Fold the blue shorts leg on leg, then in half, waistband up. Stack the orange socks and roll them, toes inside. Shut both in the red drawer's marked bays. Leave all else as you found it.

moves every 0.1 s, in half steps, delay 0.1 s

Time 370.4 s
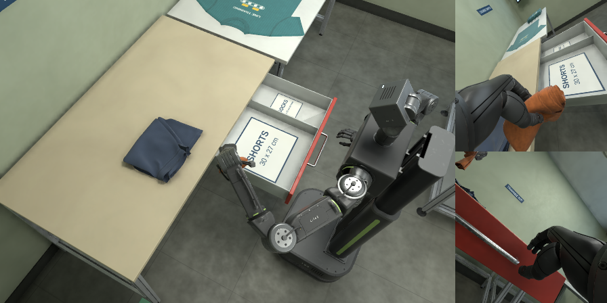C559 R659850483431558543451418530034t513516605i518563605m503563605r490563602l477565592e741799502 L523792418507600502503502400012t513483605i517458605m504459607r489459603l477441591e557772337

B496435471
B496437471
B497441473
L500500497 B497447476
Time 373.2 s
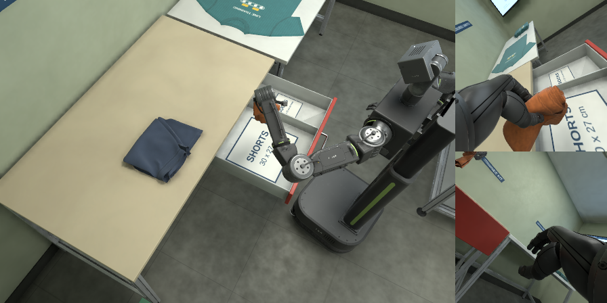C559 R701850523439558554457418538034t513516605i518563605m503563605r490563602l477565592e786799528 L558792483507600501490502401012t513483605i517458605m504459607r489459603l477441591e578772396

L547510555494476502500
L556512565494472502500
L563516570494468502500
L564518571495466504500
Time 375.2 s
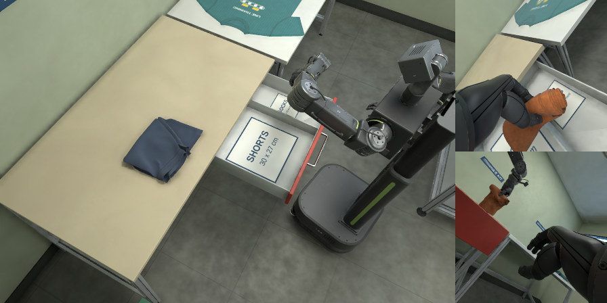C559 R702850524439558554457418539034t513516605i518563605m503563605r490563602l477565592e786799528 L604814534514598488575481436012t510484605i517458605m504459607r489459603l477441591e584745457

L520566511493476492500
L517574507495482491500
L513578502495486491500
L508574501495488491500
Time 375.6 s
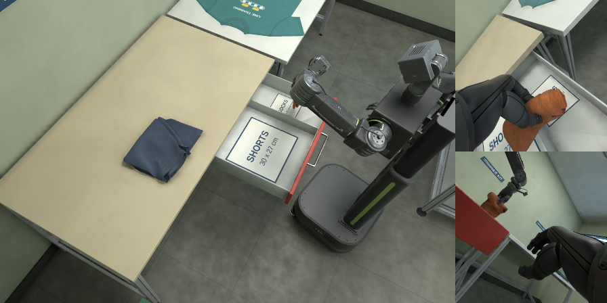C559 R702850524439558554457418539034t513516605i518563605m503563605r490563602l477565592e786799528 L608826537521597487583475450012t510484605i517458605m504459607r489459603l477441591e588749466

L506562498496492493500e503536519
L503544497498494494500
L502528496
hold
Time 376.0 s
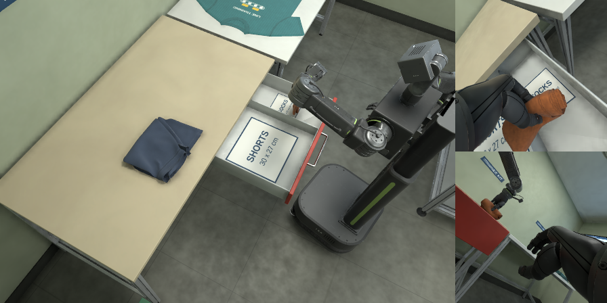C559 R702850524439558554457418539034t513516605i518563605m503563605r490563602l477565592e786799528 L610837537526595485584470455012t510483605i517458605m504459607r489459603l477441591e588756470

L500506497500498500500
hold
hold
hold
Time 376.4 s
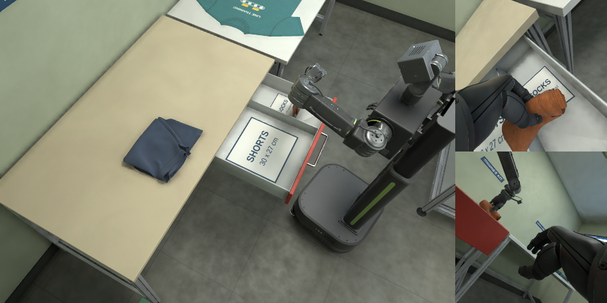C559 R702850524439558554457418539034t513516605i518563605m503563605r490563602l477565592e786799528 L610839537527595485584469456012t510484605i517458605m504459607r489459603l477441591e588758470

hold
hold
hold
L499498496
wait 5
L499500498
L497504500
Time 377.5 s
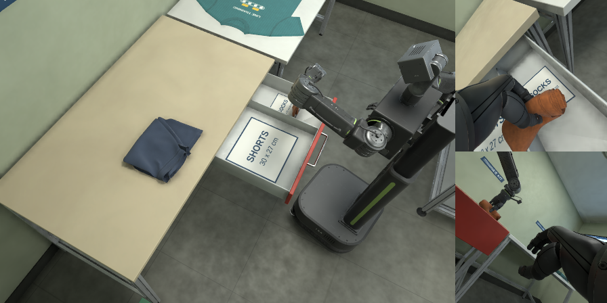C559 R702850524439558554457418539034t513516605i518563605m503563605r490563602l477565592e786799528 L610839537527595485584469456012t510484605i517458605m504459607r489459603l477441591e588758470

L494508500
L493512501
L493516501
L491518502
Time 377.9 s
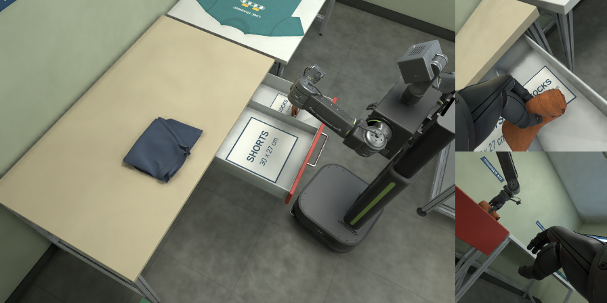C559 R702850524439558554457418539034t513516605i518563605m503563605r490563602l477565592e786799528 L609841537527595485584469456012t510484605i517458605m504459607r489459603l477441591e588759470

L488520505
L484522506503498500500
L482522507503498503500e497528503
L481520509504500505500e496532501
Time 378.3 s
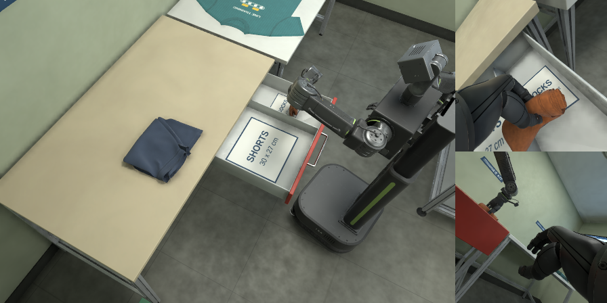C559 R702850524439558554457418539034t513516605i518563605m503563605r490563602l477565592e786799528 L607845538527595486585469456012t510484605i517458605m504459607r489459603l477441591e588762471

L478518508504500505500e495528497
L477518510504500505500
L477516510502500506500
L477516510502500506500
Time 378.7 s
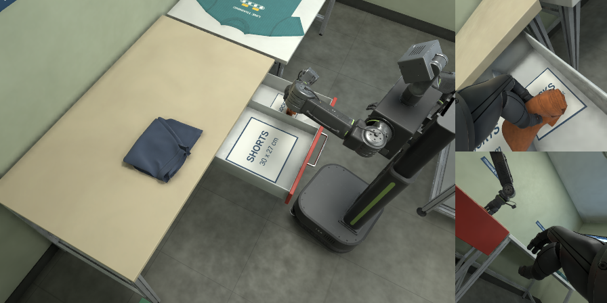C559 R702850524439558554457418539034t513516605i518563605m503563605r490563602l477565592e786799528 L602849540525596488585472456012t510483605i517458605m504459607r489459603l477441591e587766471

L477518510504500507500
L477518510505500509500
L477518510506498510500e500526503
L477520510508498512500e500532500
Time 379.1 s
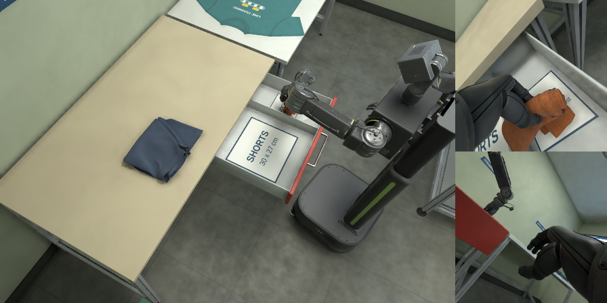C559 R702850524439558554457418539034t513516605i518563605m503563605r490563602l477565592e786799528 L598852542520597489586477455012t510483605i517458605m504459607r489459603l477441591e587769472

L477522510508498512500e500534500
L478522508507500515500e504524505
L481520509507500515500
L484520506507500515500
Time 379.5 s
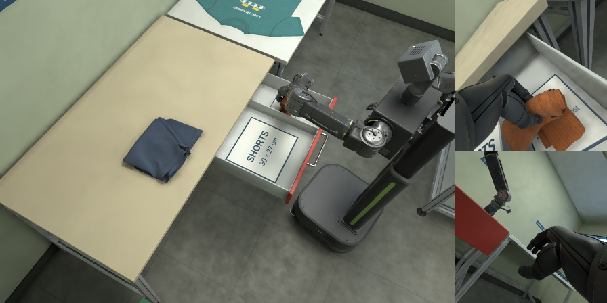C559 R702850524439558554457418539034t513516605i518563605m503563605r490563602l477565592e786799528 L594855544514599493588484455012t510483605i517458605m504459607r489459603l477441591e587774472

L485520505509500516500e503524500
L490520503510500518500e504528502
L491518502511500519500e504528502
L494518502511500519500e505526503
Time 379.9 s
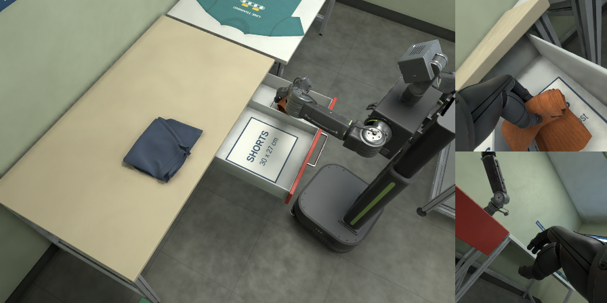C559 R702850524439558554457418538034t513516605i518563605m503563605r490563602l477565592e786799528 L591859546505600497589495454012t510483605i517458605m504459607r489459603l477441591e588778473

L496516501511498519500e507520505
L499512498510498521500
L500508497510500521500
L503506497511500522500
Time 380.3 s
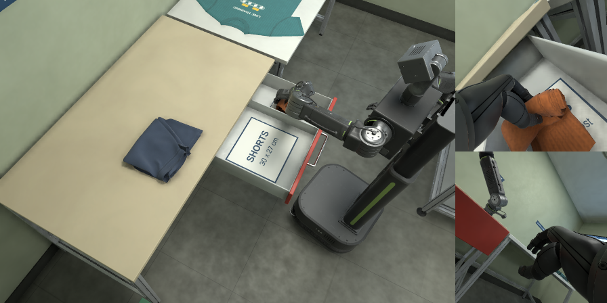C559 R702850524439558554457418539034t513516605i518563605m503563605r490563602l477565592e786799528 L590862547492600504589509455012t510483605i517458605m504459607r489459603l477441591e589781474

L505506496511500519500
L506506495511500519500
L508504493510500518500
L508504493509500516500
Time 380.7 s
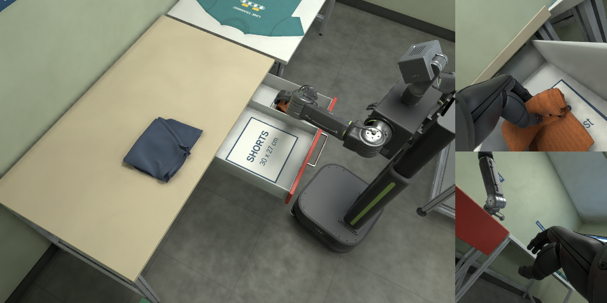C559 R702850524439558554457418539034t513516605i518563605m503563605r490563602l477565592e786799528 L591863547480597511587522455012t511483605i517458605m504459607r489459603l477441591e591783475

L508504493507500515500
L508504493506500513500
L506502495505500509500
L506502495504500507500i499511495
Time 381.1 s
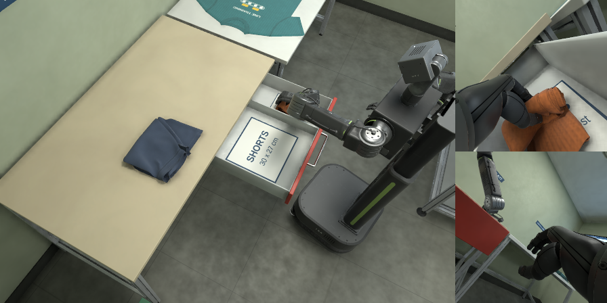C559 R702850524439558554457418539034t513516605i518563605m503563605r490563602l477565592e786799528 L592863546472595515584532456012t511483605i517458605m504459607r489459603l477441591e592785476

hold
hold
hold
hold
hold
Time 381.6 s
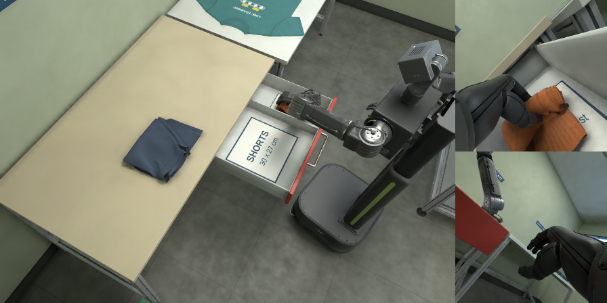C559 R702850524439558554457418539034t513516605i518563605m503563605r490563602l477565592e786799528 L592863546470594516583534457012t511482605i514457605m504459607r489459603l477441591e593785476

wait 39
L505504493499498498500t503484497i503507498m499503498r500499500l500498501
L511506491497498497500t502498500i503493502m499486501r499487502l499491501
L512504490496498495500t502512500i502472501m499470500r499473501l500485500e503496503
L511502491498500494500t501517500i501467500m501472499r500467499l500485498
L508500493498500494500t500518499i500473496m501480497r501476497l499491498
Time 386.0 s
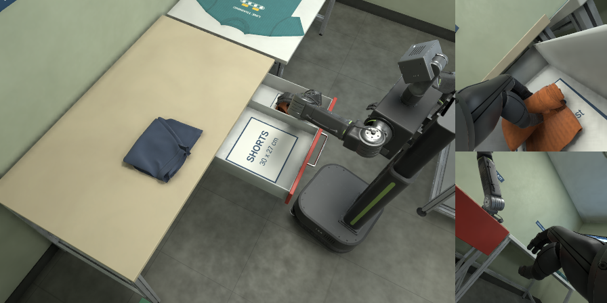C559 R702850524439558554457418539034t513516605i518563605m503563605r490563602l477565592e786799528 L594864545471595515584532457034t513487605i517441608m502439608r488440605l476428592e593786477

L508498493498500494500t500509499m501489497r501489498l500496499
L508494493496500493500i500497498m500495498r501497498l501499500
L508492493494500490500m500498500l501499500
L508492493494500487500t500499500i500502501
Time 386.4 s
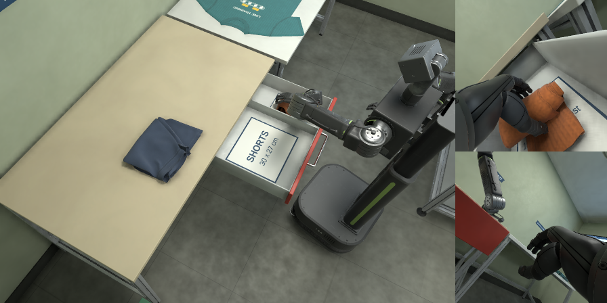C559 R702850524439558554457418538034t513516605i518563605m503563605r490563602l477565592e786799528 L595863544475596513585528456064t513499604i517422604m503424605r489423602l477422591e592785476

L509492495494500487500
L509492495494500487500
L509492492494500487500
L509492492494500487500
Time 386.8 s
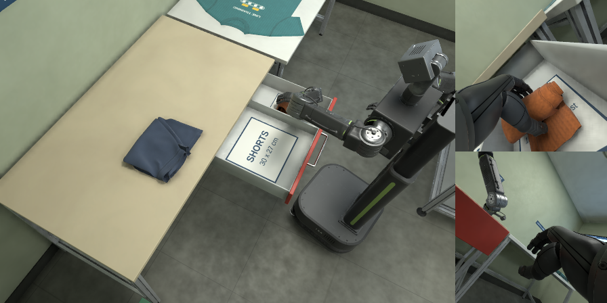C559 R702850524439558554457418538034t513516605i518563605m503563605r490563602l477565592e786799528 L597862543483598509587519455062t513498604i517423605m503424605r490423602l477422591e591783475

L509494492494500490500
L510496494494500490500
L512496492495500491500
L512494492497500490500
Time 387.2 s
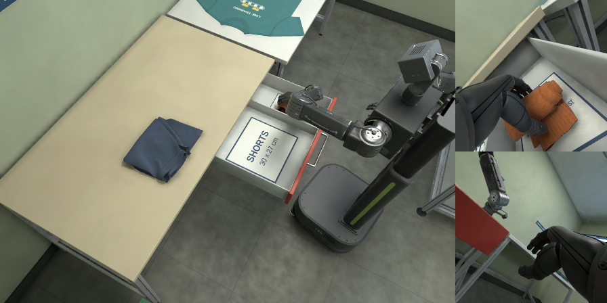C559 R702850524439558554457418538034t513516605i518563605m503563605r490563602l477565592e786799528 L599862542489599505588512455062t513498604i517423605m503424605r490423602l477422591e590782474

L511494491497500490500e497488500
L509494492495500491500e498488501
L510494494495500491500
L509494495495500491500
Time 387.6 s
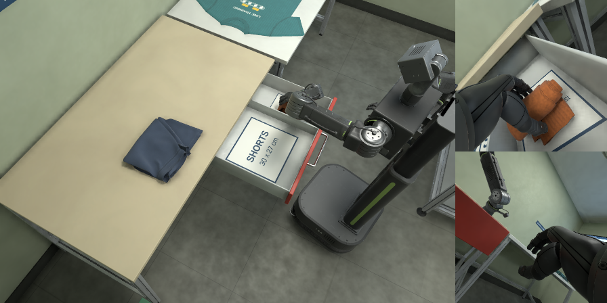C559 R702850524439558554457418539034t513516605i518563605m503563605r490563602l477565592e786799528 L601861541495600502589506454062t513498604i517423605m503424605r490423602l477422591e589780473

L506494495495500491500
L503496497498500494500
hold
hold
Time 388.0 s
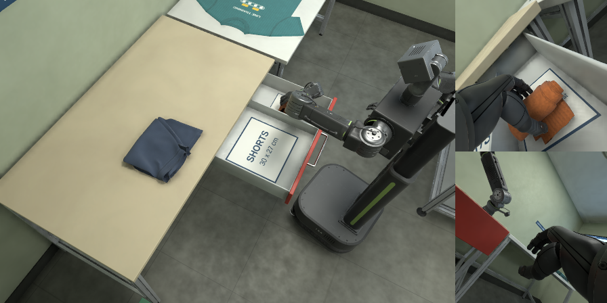C559 R702850524439558554457418538034t513516605i518563605m503563605r490563602l477565592e786799528 L602860541499600500589501454062t513498604i517423605m503424605r490423602l477422591e589780473

L500498497
hold
Lt500502500i500498500m500498500r500498500l500498499
L499494498t500508500i500492500m500492500r500493500l500493497
L499486498t500512499i500489499m500487500r500490501
L497474500i500491499l500494497
L496462498i500495499r500495500l499495497
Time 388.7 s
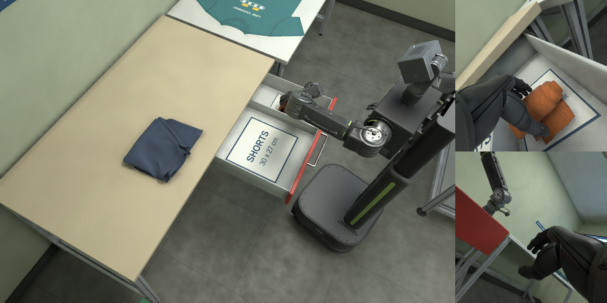C559 R702850524439558554457418539034t513516605i518563605m503563605r490563602l477565592e786799528 L602859541499600500589500454077t513506604i517416605m503416606r490416602l477417589e588779473

L493450498500500497500r500497500
L488442495499500496500
Re498500501 L484440490498502494500r500498500e485456479
L481440487498504494500e486440478
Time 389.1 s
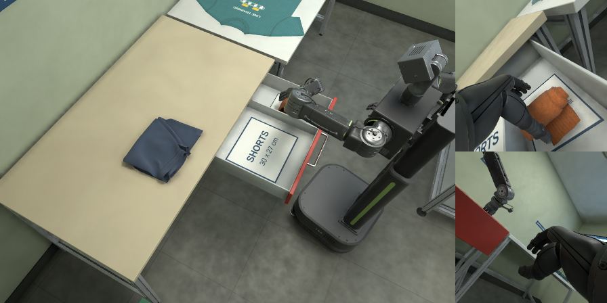C559 R702850524439558554457418538034t513516605i518563605m503563605r490563602l477565592e786799528 L601852541501600500589499454081t513510603i517411604m503411605r489411602l477415587e586775471

L481440484496506495500l500497498e489430478
L482442482497508497500e494430481
L480442477499508498500e495428475
L478444474499508498500e492440470
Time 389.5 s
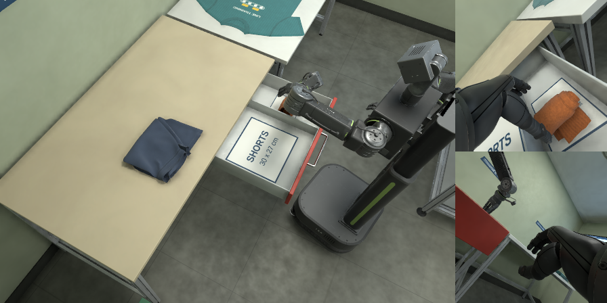C559 R702850524439558554457418538034t513516605i518563605m503563605r490563602l477565592e786799528 L598841538503600498587496452081t513511603i517411604m503410605r489410602l477415587e584764467

L477444473499508498500e489452462
L477446470499510498500e486462456
L477448467499510498500e485468452
L476450466500510500500e484466445
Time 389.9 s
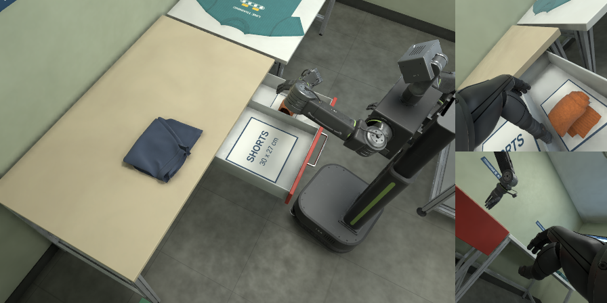C559 R702850524439558554457418538034t513516605i518563605m503563605r490563602l477565592e786799528 L594832534504600498585495447081t513510603i517411604m503410605r489410602l477415587e582754460

L477454467500508500500
L480460467499506498500
L483470475499504498500
L489480481499504498500
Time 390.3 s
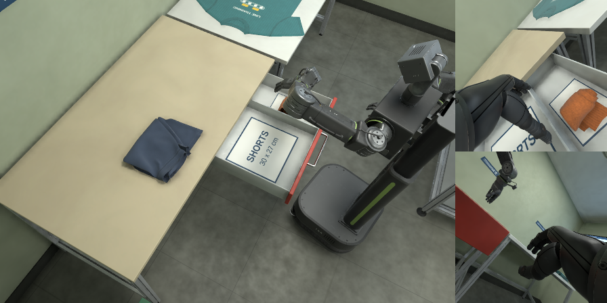C559 R702850524439558554457418538034t513516605i518563605m503563605r490563602l477565592e786799528 L590824529504600497582495443081t513510603i517411604m503410605r489410602l477415587e580749451

hold
L498494494
hold
hold
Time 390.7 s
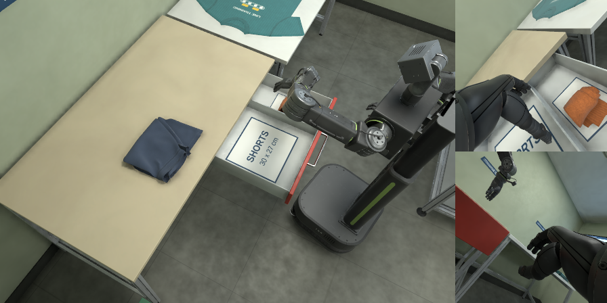C559 R702850524439558554457418538034t513516605i518563605m503563605r490563602l477565592e786799528 L588821526505600497581494441081t513510603i517411604m503410605r489410602l477415587e579748448

hold
R498500504t500497500i500503500m500503500r500503500l500503500 L500498497
R495500510500498500500t500492500i500508500m500508500r500509500l500508500 L498498494
R489498520501494502500t500487500i500513500m500513500r500513500l501510500 L492496491
R483498533501492502500t500483500i500516500m500516500r500515500l500512498 L488492489501502502500
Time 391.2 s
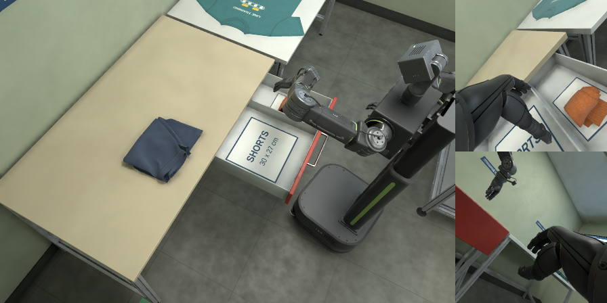C559 R701851524438558554457418538040t513513605i518566605m503566605r490566602l477568592e786799529 L588821526505600497581494441081t513510603i517411604m503410605r489410602l477415587e579748448

R475498548501488502500t500482499i500517500m500518500r500515500l500512496 L483490486
R469496559503486503500t500486498m500514500r500512500l499512494 L477486483
R461494571503484503500t500492498i500506499l500507496 L470484478500504500500
R452492579503480503500i500503499r500506499l500505497 L465482475
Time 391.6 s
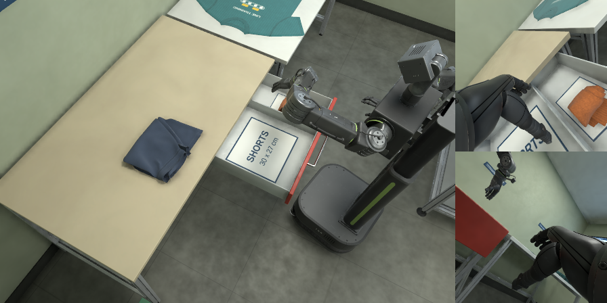C559 R697850532434557550455418535081t513493604i518586605m503586605r489585603l477583588e783797537 L585820524504600497580495441081t513510603i517411604m503410605r489410602l477415587e578748444

R443490584503478503500 L462482472500504500500
R434488583503478503500r500502500l499503498 L458482470500504500500e496492459
R428486575501480502500 L457480468
R424484568502484499500 L455478470501504502500
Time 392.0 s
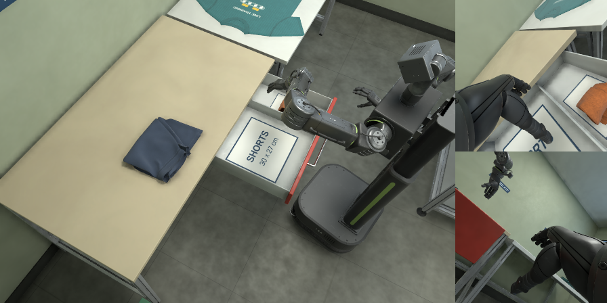C559 R687849546427554542453416528081t513490603i518589604m503589605r489590602l477586587e777794549 L578817520504600497579495439081t513510603i517411604m503410605r489410602l477415587e577747437

R419476562498490494500 L454480468
R412468560495496488500 L453480470
R411460559493500485500 L450480469
R409454557493500485500 L450480469500502500500
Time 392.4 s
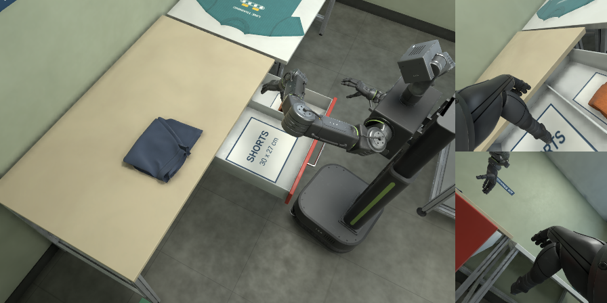C559 R673846558426557536449418525081t513490603i518589604m503589605r489590602l477585587e773793554 L570813515504600497578495437081t513510603i517411604m503410605r489410602l477415587e576747429

R411450553493500485500 L450480469
R412446552493500485500 L453482470
R416444549491500484500 L454482471e502498472
R417444545490500482500 L457484474
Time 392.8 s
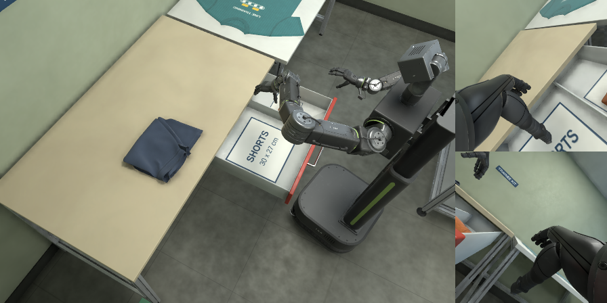C559 R657838569432565533441424529081t513490603i518589604m503589605r489590602l477585587e769797557 L561810510504600497577495436081t513510603i517411604m503410605r489410602l477415587e576748422

R419442538489502478500 L458486473498502501500
R420442532486504472500 L460490471
R419440525483506468500 L461490470
R419440519481504466500 L462490472
